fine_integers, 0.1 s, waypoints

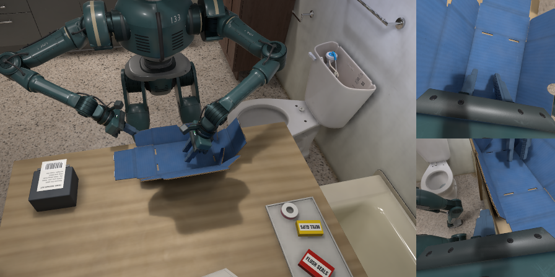R 342 -134 25, 19 74 -65, 98 -10 18, 0. L 483 29 34, -1 -46 -89, -100 2 0, 36. Base. Camera 1167 -98 924, -63 19 -75, 24 97 4
34200,-13398,2479,-17970,-17593,-9964,0,48324,2853,3426,19310,-19717,4725,3560,0,0,0

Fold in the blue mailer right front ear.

34306,-13395,2534,-18026,-17614,-9921,0,48136,2577,1346,19310,-19717,4723,3621,-1,14,6
